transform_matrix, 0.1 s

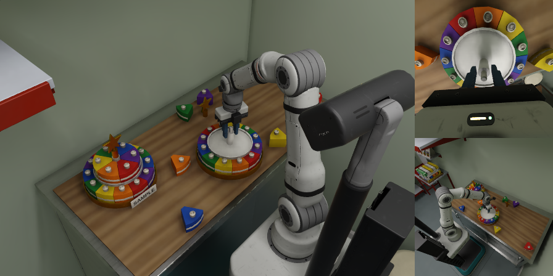R 460 -149 1026, 0 0 -100, -34 -94 0, 34. Base. Camera -180 646 1941, 51 -53 -68, -72 -69 0
matrix: 0.941 -0.338 -0.001 0.460 -0.338 -0.941 -0.002 -0.149 -0.001 0.002 -1.000 1.026; gripper: 0.034
base: 0.000 0.000 0.000

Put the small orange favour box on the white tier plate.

matrix: 0.944 -0.329 -0.002 0.461 -0.329 -0.944 -0.002 -0.146 -0.001 0.002 -1.000 1.063
